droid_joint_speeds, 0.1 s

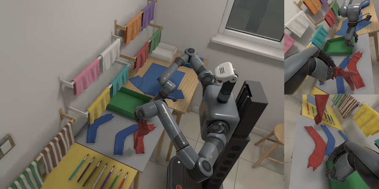R joints 68 85 -67 132 -109 51 -142, 429 -102 114, -1 -1 -100, 84 54 -1, 27, tips 17 26 123, 26 69 125, 6 70 124, -15 71 121. L joints 71 86 -40 119 120 -72 -13, 499 162 320, 1 0 -100, -39 92 0, 0, tips 19 -47 120, 25 -61 126, 6 -56 124, -13 -52 121. Torso joints 547. Base. Camera 465 1039 1346, 4 -73 -68, -99 -12 7

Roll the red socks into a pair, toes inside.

[-0.03, -0.32, -0.08, -0.12, -0.17, 0.02, -0.03, 0.68, 0.000, 0.000, 0.000, 0.000, 0.000, 0.000, 0.000, 0.000, 0.000, 0.000, 0.000, 0.000, -0.04, -0.20, 0.07, -0.36, 0.26, -0.34, -0.73, 1.00, 0.000, 0.000, 0.000, 0.000, 0.000, 0.000, 0.000, 0.000, 0.000, 0.000, 0.000, 0.000, 0.000, 0.000, 0.000, 0.00]
